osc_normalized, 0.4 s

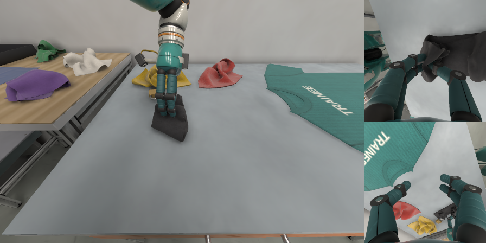R 411 -360 359, 0 1 -100, -82 58 1, 60, tips 0 -39 146, 12 38 147, -12 38 147. L 440 18 211, -49 8 -87, 85 -19 -49, 0, tips 0 12 145, 12 -6 147, -12 -5 147. Base. Head -3 43. Camera 191 -4 404, 73 -4 -68, -5 -100 0

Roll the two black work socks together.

[0.000, 0.000, 0.000, 0.000, 0.000, 0.000, 0.04, 0.000, 0.000, 0.000, 0.000, 0.000, 0.000, 0.000, 0.000, 0.000, 0.013, -0.002, -0.004, 0.012, 0.031, 0.022, 1.00, 0.000, 0.000, 0.000, 0.000, 0.000, 0.000, 0.000, 0.000, 0.000, 0.000, 0.000, 0.000, 0.000, 0.000]
